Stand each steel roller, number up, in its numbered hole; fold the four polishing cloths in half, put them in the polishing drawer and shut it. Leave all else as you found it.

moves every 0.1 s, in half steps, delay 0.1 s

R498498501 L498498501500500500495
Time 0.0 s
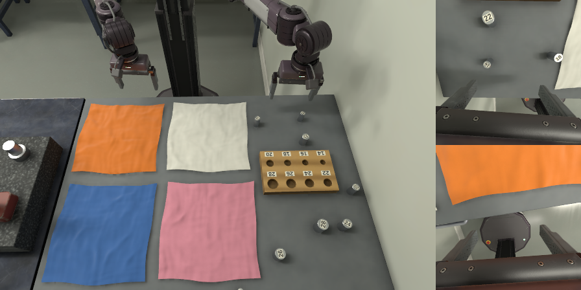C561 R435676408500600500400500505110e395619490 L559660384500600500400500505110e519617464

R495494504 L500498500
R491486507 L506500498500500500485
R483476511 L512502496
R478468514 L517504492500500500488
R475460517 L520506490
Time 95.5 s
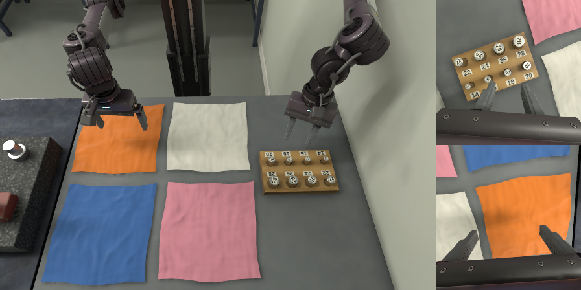C561 R438652351500600500400500505110e421617437 L555653340490596473408501539045e588587429

L498498501498500501503
hold
hold
B495499500
B485496500
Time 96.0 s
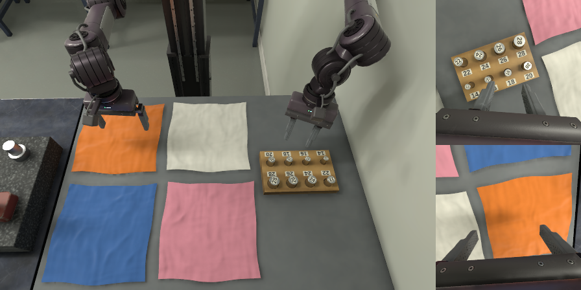C561 R439652351500600500400500505110e421617437 L556653340489596473408500539048e588587429

B473493500
B461491500
B452489500
B445487500
B441486499
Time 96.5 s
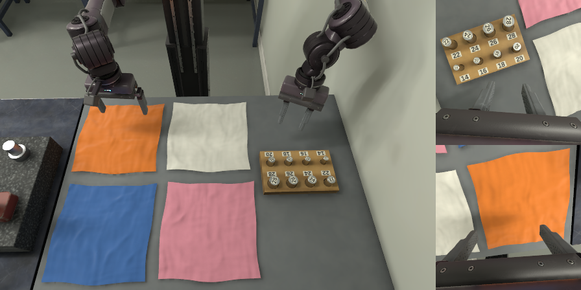C561 R436652365500600500400500505110e418616455 L553653353489596473408500539048e584587447

B440486499
B442486499
B446487500
B452489500
B460491500
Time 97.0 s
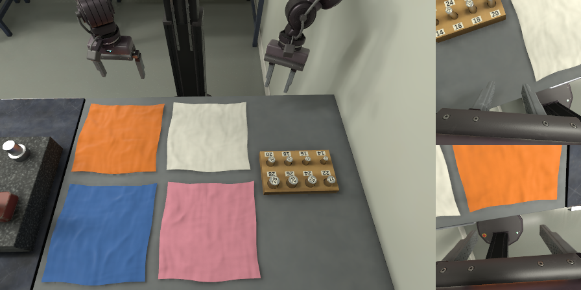C561 R429652402500600500400500506110e413617487 L547653390489595472408501539048e579588478

B470493500
B482495500
hold
hold
hold
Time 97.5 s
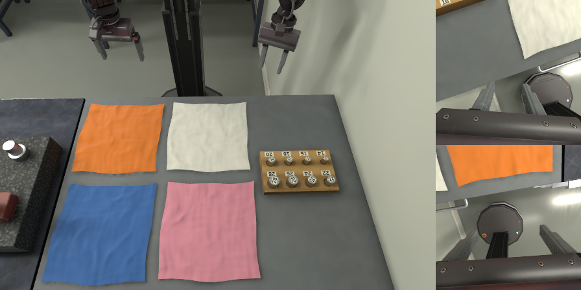C561 R427652417500600500400500506110e410617501 L544653405489595472408501539048e576588493

hold
hold
hold
hold
hold
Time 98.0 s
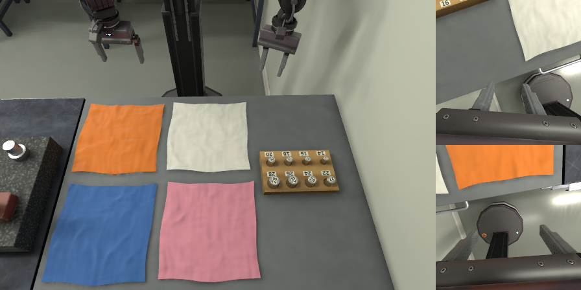C561 R427652415500600500400500506110e410617501 L544653404489596473408500539048e576587493

hold
hold
hold
L498498501499500498500
L502498493496502498500
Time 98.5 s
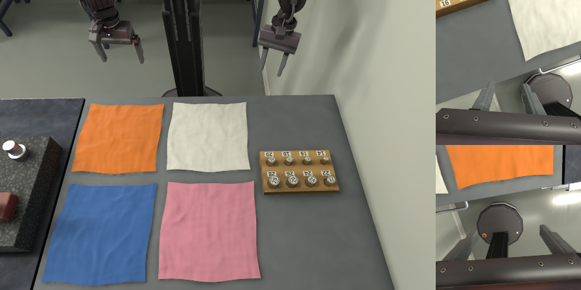C561 R427652415500600500400500506110e410617501 L544653403489596473408500539048e576587493

L508498481493504495500e490514497
L513498472491506492500e483522495
L516500462489508489500e482526494
L523500454487508487500e478528492
L526500452488510484500e473534491
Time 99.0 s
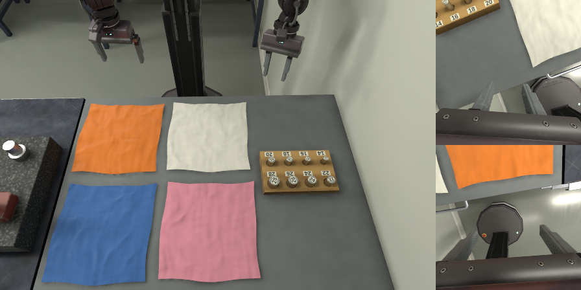C561 R427652415500600500400500506110e410617501 L547653398492594468410507542048e573591492

L529500449487510480500e467536487
L529500449488512479500e464540483
L529502449493514478500e459540476
L526506452497514477500e454540470
L518510455501514476500e450540465
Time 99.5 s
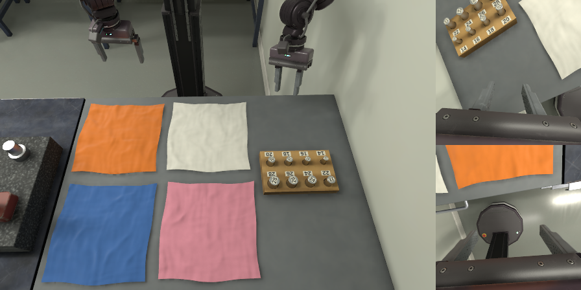C561 R427652415500600500400500506110e410617501 L556654382505590457419529551048e564602487

L512514460506516478500e448538462
L503516465511520479500e444534458
L493516468515522480500e443530453
L479518470519526485500e442526452
L467518477521528488500e442520449
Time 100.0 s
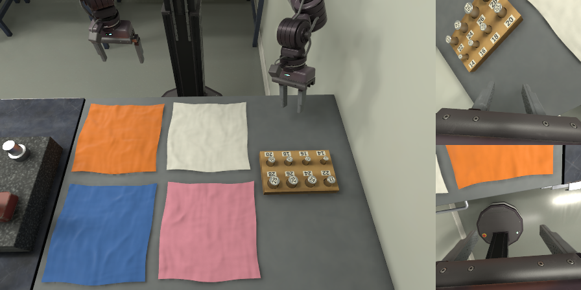C561 R427652415500600500400500506110e410616501 L558659371516591463436538567048e548612476

L457516481524530491500e443516450
L446514484525534496500e443510450
L438510485523536500500e446504451
L435504488522536503500e450500453
L434500491521536504500e453496456
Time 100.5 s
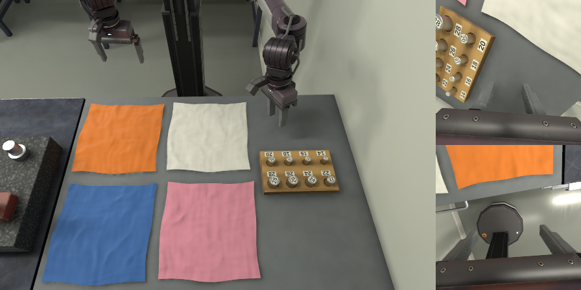C561 R427652415500600500400500506110e410617501 L545664365512597480462524590048e532616462

L435498492519534505500e458494459
L439496494518532506500e462494464
L444492496515528506500e468492469
L453490499512522506500e475492474
L464492500508518504500
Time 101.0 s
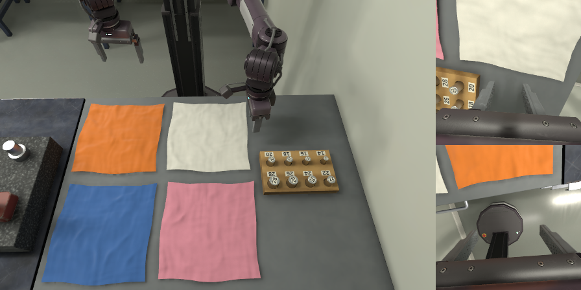C561 R427652415500600500400500506110e410617501 L528664362503600496492505600048e520614452

L476494501505512503500
L488496501502506503500
L496498501
hold
hold
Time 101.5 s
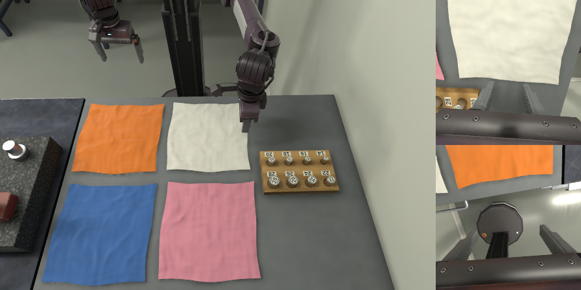C561 R427652415500600500400500506110e410617501 L523663362500600500502500600048e516613450

hold
hold
L500496503
L501494504
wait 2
R504500505498496501500
R511504504498490501493
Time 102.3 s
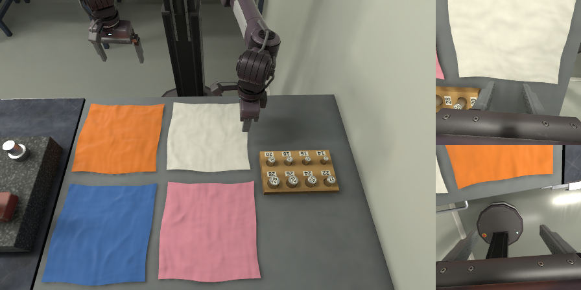C561 R427652415500600500400500506110e410617501 L523662362500600500502500600048e516614450

R517506505500486503500
R522508506498482504487
R528512506497476505500
R533516507497472505479
R537516509495468507500
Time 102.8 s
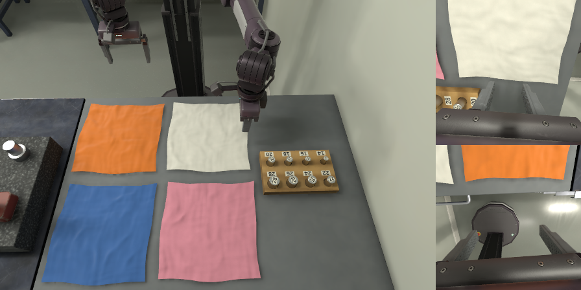C561 R432654416497600498401496490102e405617500 L523662362500600500502500600048e516614450

R541518511495466507492
R540518509498466507500
R542518508498466507493
R543518509495466507500
R543518509495466507492
